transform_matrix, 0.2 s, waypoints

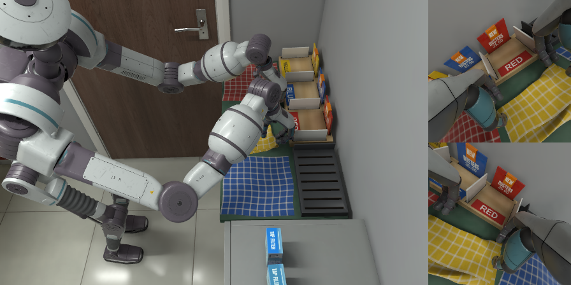R 794 55 58, -33 0 -94, 94 0 -33, 36, tips 21 29 153, 30 86 155, 6 86 154. L 784 244 56, -33 1 -94, -94 0 33, 36, tips 21 -30 153, 30 -86 154, 6 -86 154. Base. Camera 689 -820 1125, -8 62 -78, 100 3 -8
right matrix: 0.005 0.944 -0.329 0.794 1.000 -0.004 0.003 0.055 0.002 -0.329 -0.944 0.058; gripper: 0.036; thumb: 0.021 0.029 0.153; index: 0.030 0.086 0.155; middle: 0.006 0.086 0.154
left matrix: -0.005 -0.943 -0.332 0.784 -1.000 0.000 0.013 0.244 -0.012 0.332 -0.943 0.056; gripper: 0.036; thumb: 0.021 -0.030 0.153; index: 0.030 -0.086 0.154; middle: 0.006 -0.086 0.154
base: 0.000 0.000 0.000

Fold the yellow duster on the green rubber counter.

right matrix: 0.005 0.958 -0.287 0.794 1.000 -0.004 0.004 0.056 0.003 -0.287 -0.958 0.073; thumb: 0.021 0.030 0.153; index: 0.030 0.087 0.155
left matrix: -0.004 -0.957 -0.291 0.786 -1.000 0.000 0.014 0.243 -0.013 0.291 -0.957 0.070; thumb: 0.021 -0.029 0.153; index: 0.030 -0.087 0.155; middle: 0.006 -0.087 0.154
